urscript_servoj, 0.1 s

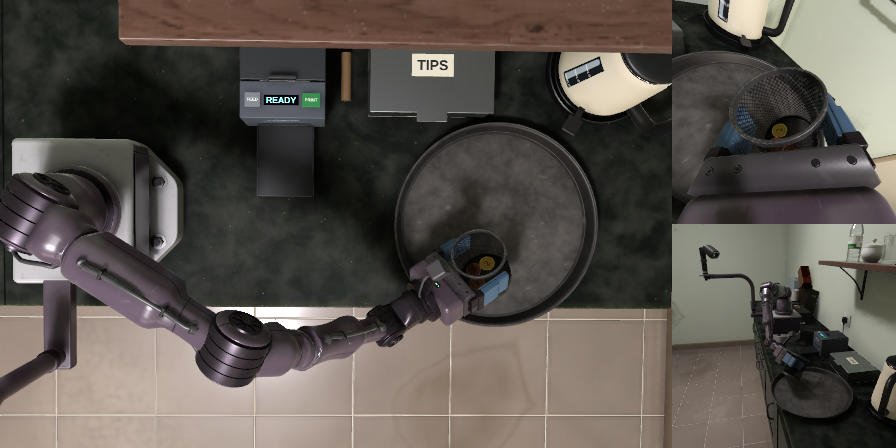R joints 32 72 18 77 107 50 -13, 600 -76 118, 84 50 -21, 52 -61 60, 79. Camera 348 19 1100, 3 -4 -100, 100 1 3
servoj([0.5575, 1.2497, 0.3063, 1.3440, 1.8604, 0.8647, -0.2292])
rq_move(40)

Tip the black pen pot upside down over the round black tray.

servoj([0.4862, 1.3554, 0.2797, 1.1534, 1.9101, 0.8429, -0.5187])
rq_move(53)
